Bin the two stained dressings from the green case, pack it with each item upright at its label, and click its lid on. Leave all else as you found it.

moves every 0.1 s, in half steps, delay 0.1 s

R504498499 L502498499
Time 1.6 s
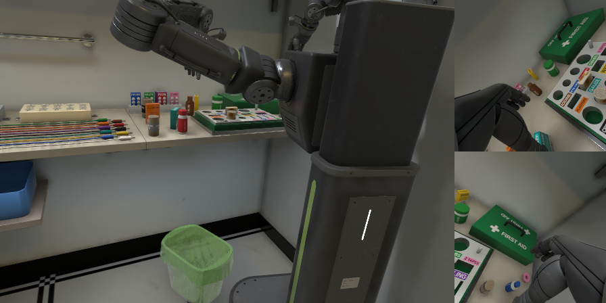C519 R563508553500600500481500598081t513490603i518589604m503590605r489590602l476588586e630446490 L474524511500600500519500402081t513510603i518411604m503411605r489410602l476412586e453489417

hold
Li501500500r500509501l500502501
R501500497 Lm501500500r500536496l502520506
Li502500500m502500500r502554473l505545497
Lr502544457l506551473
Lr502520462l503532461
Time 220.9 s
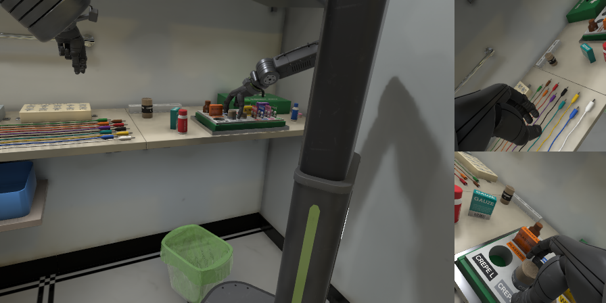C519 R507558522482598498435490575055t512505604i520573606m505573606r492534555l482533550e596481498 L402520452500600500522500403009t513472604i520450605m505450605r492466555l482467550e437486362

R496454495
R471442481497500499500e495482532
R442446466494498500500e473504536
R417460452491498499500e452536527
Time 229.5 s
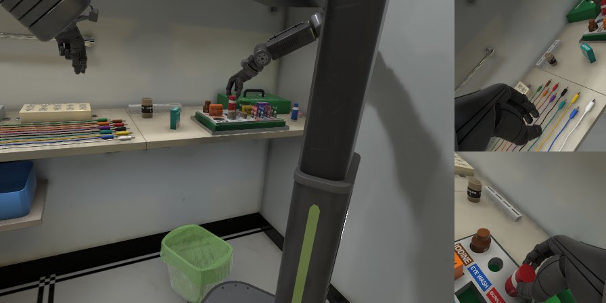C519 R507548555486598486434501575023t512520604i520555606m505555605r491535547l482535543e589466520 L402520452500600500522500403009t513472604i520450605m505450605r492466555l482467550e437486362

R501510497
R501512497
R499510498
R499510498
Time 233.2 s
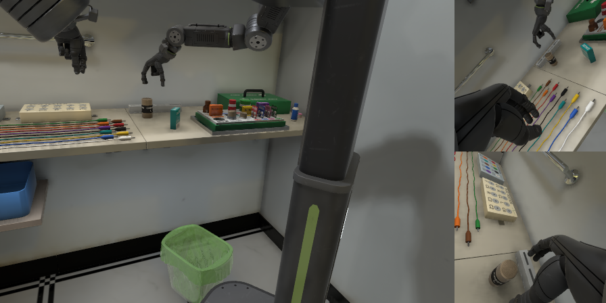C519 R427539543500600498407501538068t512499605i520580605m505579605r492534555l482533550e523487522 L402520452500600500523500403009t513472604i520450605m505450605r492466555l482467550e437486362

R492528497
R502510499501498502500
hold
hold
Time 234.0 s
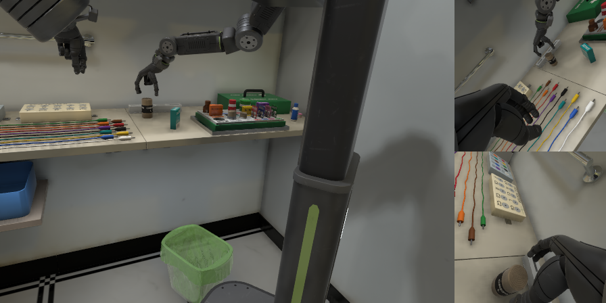C519 R423549543500600500405500532062t512501605i520575605m505576605r492534555l482533550e516488517 L402520452500600500522500403009t513472604i520450605m505450605r492466555l482467550e437486362

R501536497t500510500i500494500m500495500
Rt500503500i500496500m500495500
Rt500503500
Rt500499500i500501500m500499500
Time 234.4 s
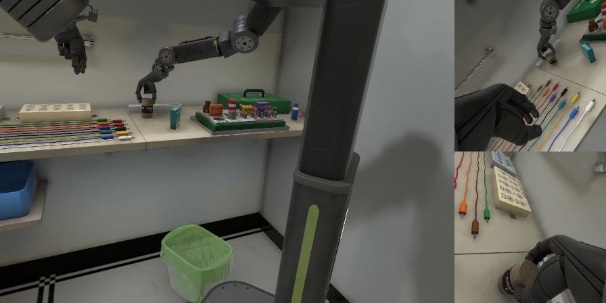C519 R423556542500600500405500532039t512513605i520564605m505566605r492534555l482533550e513489515 L402520452500600500522500403009t513472604i520450605m505450605r492466555l482467550e437486362

Rt500505499i500498500m500499500
R502498499t501510498i500495499m500496499r500500498l500500498
Rt501513498i499493499m500494499l501500498
Rt501511498i499494499r500500497
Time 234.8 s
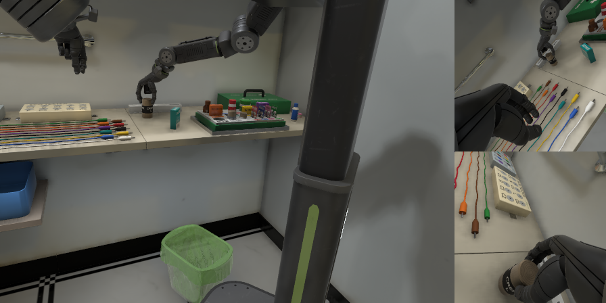C519 R423556542500600500405500532033t513517604i520562605m505563605r492534555l482533549e513489515 L402520452500600500522500403009t513472604i520450605m505450605r492466555l482467550e437486362

Rt500506499m500496499l501501498
Rt500502500i500497500m500497500r500500498
Rt500500501m500498500r500500498l500500498
Rm500499500l500500498
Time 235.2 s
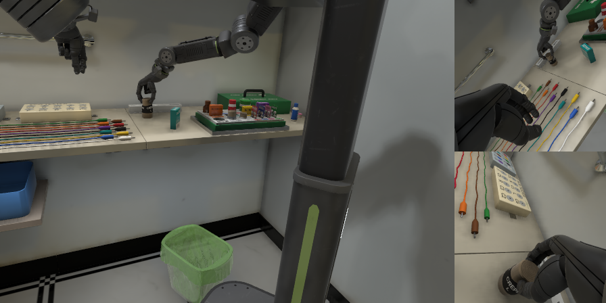C519 R423556542500600500405500532024t513522603i519559604m505559604r492534552l482534547e513489515 L402520452500600500522500403009t513472604i520450605m505450605r492466555l482467550e437486362

Rr500501499l500500499
R504494499t500501500m500499500r500501500l500500501
R513476495i500499500r500501501
R528456489r500500502l500500502
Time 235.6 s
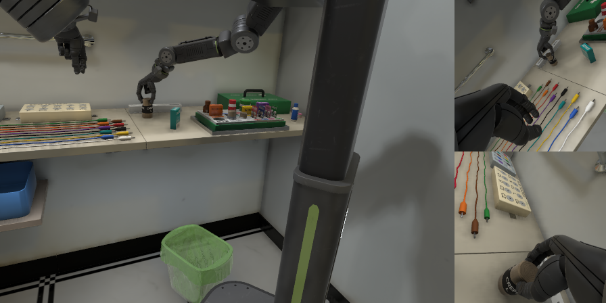C519 R423556542500600500405500532025t513520604i519558605m505558605r492534551l482534546e513489515 L402520452500600500522500403009t513472604i520450605m505450605r492466555l482467550e437486362

R558446478498500501500
R585446470t500501500r500500502l500500502
R605452462
R612458457e621486531
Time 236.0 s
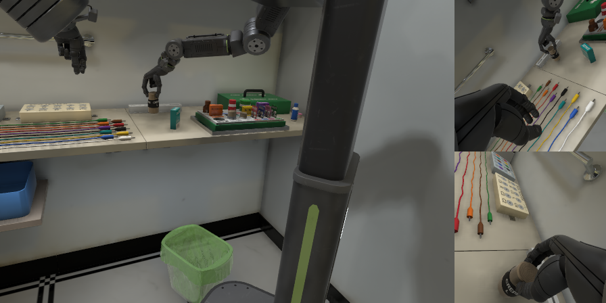C519 R431548540500600500406500533026t513520605i520558605m506558605r492534553l482533548e526490519 L402520452500600500522500403009t513472604i520450605m505450605r492466555l482467550e437486362

R614462456t500501499
R616466456
R616466456t500501500
R616466456r500499501
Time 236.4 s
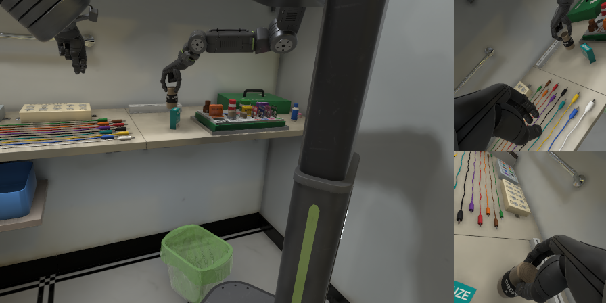C519 R451541533499600500406499533026t513520604i520558605m506558605r492534554l482533549e548487524 L402520452500600500522500403009t513472604i520450605m505450605r492466555l482467550e437486362

R616466456499500498500t500501500
R616466457
R616468457
R614476456
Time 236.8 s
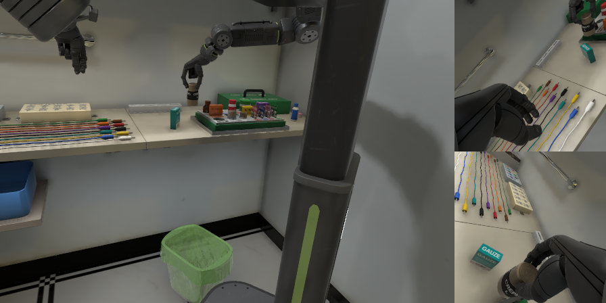C519 R471535525499600500406499533026t512519604i519557605m506558605r492534555l482533549e567477527 L402520452500600500522500403009t513472604i520450605m505450605r492466555l482467550e437486362

R608502457
R596532461
R568558472
R539566483
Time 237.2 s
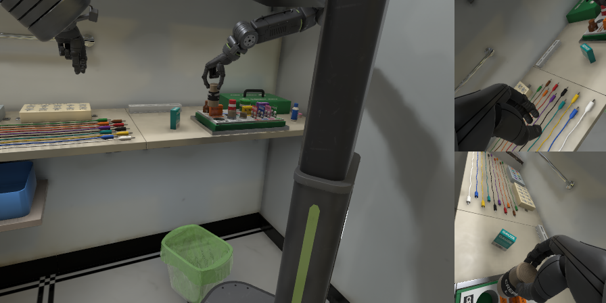C519 R490535519500600500406500533026t512519604i519557605m506558605r492534555l482533549e580462529 L402520452500600500522500403009t513472604i520450605m505450605r492466555l482467550e437486362

R516550492
hold
hold
hold
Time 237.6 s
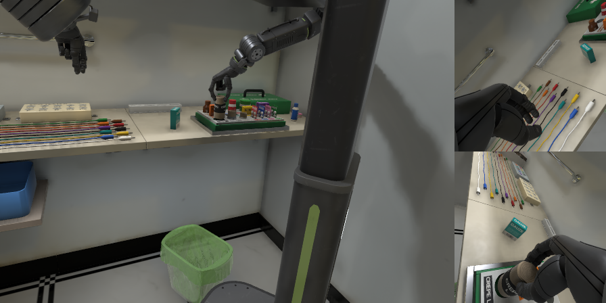C519 R495544517500600500405500533026t512519604i519557605m506558605r492534555l482533549e583466525 L402520452500600500522500403009t513472604i520450605m505450605r492466555l482467550e437486362

hold
hold
hold
R502498499
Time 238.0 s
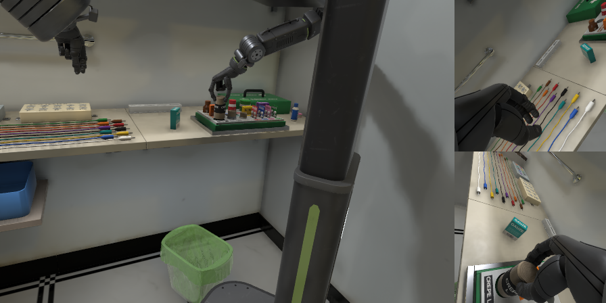C519 R495544517500600500406500533026t512519604i519557605m506558605r492534555l482533549e583466525 L402520452500600500522500403009t513472604i520450605m505450605r492466555l482467550e437486362

hold
hold
hold
R502500499498500501500
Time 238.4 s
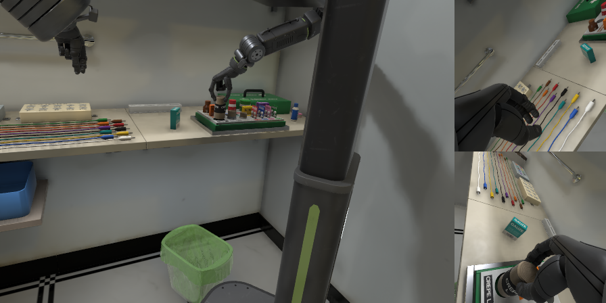C519 R495544517500600500406500533026t512519604i519557605m506558605r492534555l482533549e583466525 L402520452500600500522500403009t513472604i520450605m505450605r492466555l482467550e437486362

R501502502492500501500
R499504503492500501500
hold
R500502500498500501500
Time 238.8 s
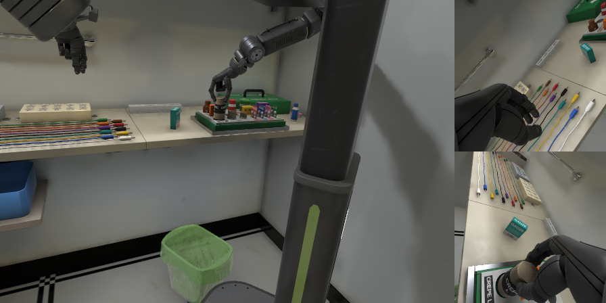C519 R495545517500600496405501533026t512519604i519557605m506558605r492534555l482533549e582465526 L402520452500600500522500403009t513472604i520450605m505450605r492466555l482467550e437486362

R502506499
R501508497
R501510497
R501512497
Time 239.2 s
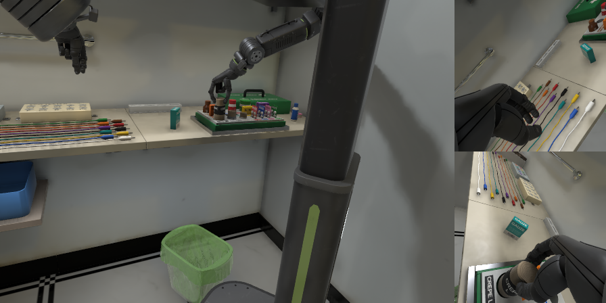C519 R495546517500600495406501533026t512519604i519557605m506558605r492534555l482533549e582466525 L402520452500600500522500403009t513472604i520450605m505450605r492466555l482467550e437486362

R501512497
R501512497
R502512499
R502512499
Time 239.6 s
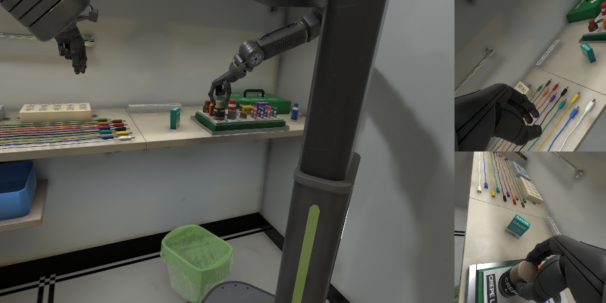C519 R495548517500600496405501533026t512519604i519557605m506558605r492534555l482533549e582468524 L402520452500600500522500403009t513472604i520450605m505450605r492466555l482467550e437486362

R502512499
R501512497
R501512497
R501512497
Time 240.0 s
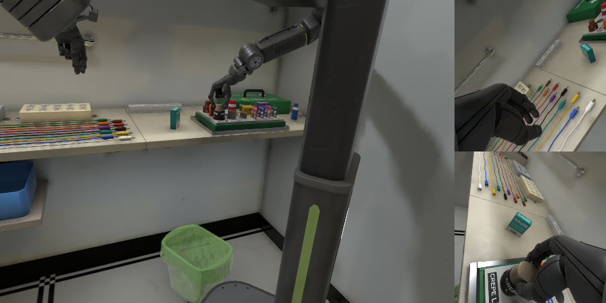C519 R495551517500600496405501533026t512519604i520557605m506558605r492534555l482533549e582470523 L402520452500600500522500403009t513472604i520450605m505450605r492466555l482467550e437486362

R501512497
R501512497
R501512497
R501512497
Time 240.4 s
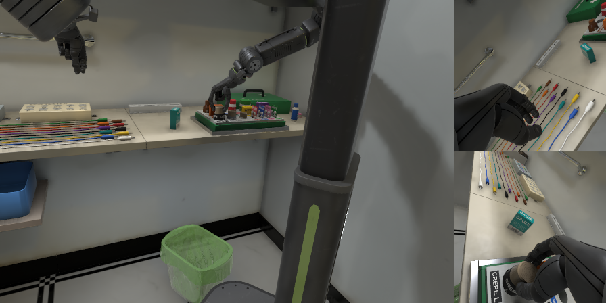C519 R495553517500600496405501533026t512519604i520557605m506558605r492534555l482533549e582472522 L402520452500600500522500403009t513472604i520450605m505450605r492466555l482467550e437486362

R501510497
R502508499
hold
R502502499
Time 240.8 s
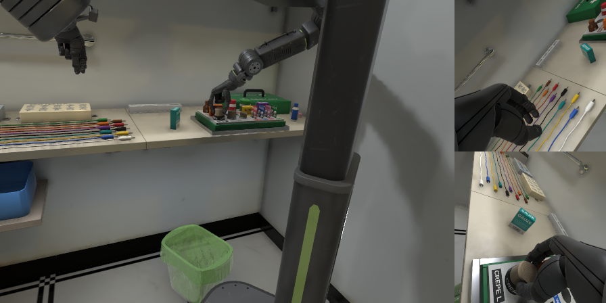C519 R495555517500600496405501533026t512519604i520557605m506558605r492534555l482533549e582473521 L402520452500600500522500403009t513472604i520450605m505450605r492466555l482467550e437486362

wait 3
R501498497t500499500i500500501m500501500
R501496497t500495501i501505501m500505501l500500501
Rt500491500i500510500m500510500r500500501
Rt500491500i500511500m500511500
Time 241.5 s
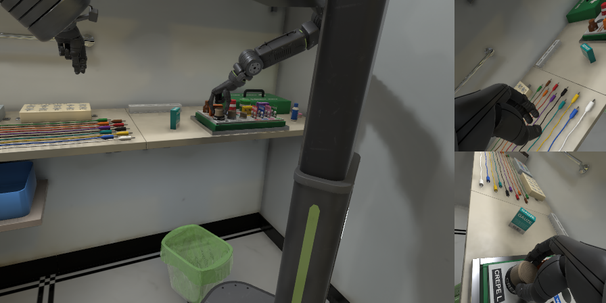C519 R495555517500600496405501533032t512517605i520560606m506561605r492533555l482533549e582474521 L402520452500600500522500403009t513472604i520450605m505450605r492466555l482467550e437486362

Rl501499501
Ri500504500
hold
R502494499
R502474499
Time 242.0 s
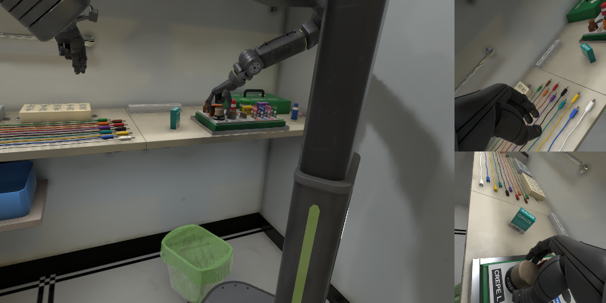C519 R495555517500600496405501533049t512509605i520570606m506570605r492533556l482533550e582474521 L402520452500600500522500403009t513472604i520450605m505450605r492466555l482467550e437486362

R495454498500496500500
R466448494500490500500
R431454492503486501500
R402472490504484500500
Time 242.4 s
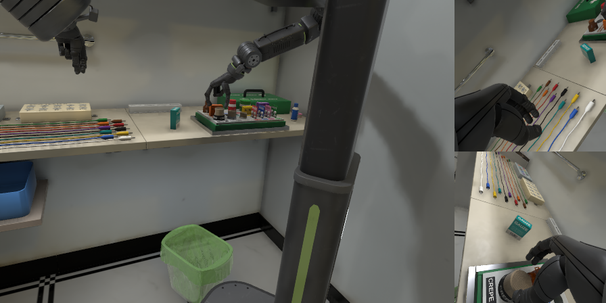C519 R491548517500600496404501529049t512509605i520570606m506570605r492533556l482532550e581470524 L402520452500600500522500403009t513472604i520450605m505450605r492466555l482467550e437486362

R388486487504482500500
R383496485503482501500
R383498485503482501500
R392498486503484501500
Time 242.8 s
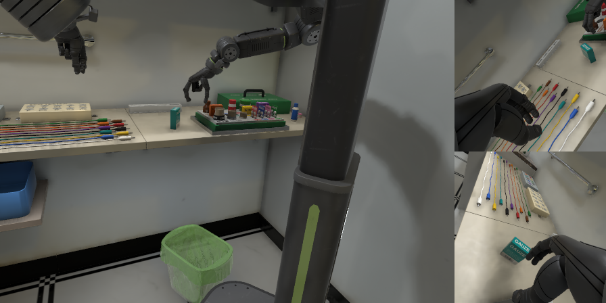C519 R472546515500600498402500519049t512509605i520570606m506570605r492533556l482532550e568479525 L402520452500600500522500403009t513472604i520450605m505450605r492466555l482467550e437486362

R405496487503486501500
R439496491503490501500
hold
R495498498
